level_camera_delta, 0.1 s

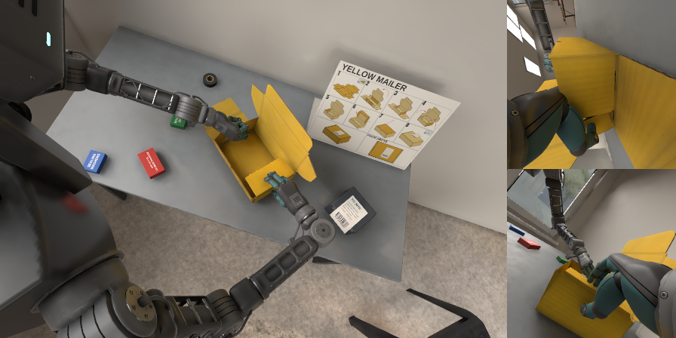R 177 839 247, -35 77 53, -43 -63 64, 43, tips 15 19 124, 24 77 126, 7 77 125, -10 40 65. L 96 864 477, 77 42 49, -54 1 84, 0, tips 17 -35 107, 20 -49 106, 6 -47 67, -10 -43 56. Base. Camera 913, 13 93 34, 99 -14 0

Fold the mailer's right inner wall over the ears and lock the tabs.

R495509503483500489501t500498500i499499500m500499500r500500501 L494513496504500493501t503477484i503517487m500501500r500500500 B500500500
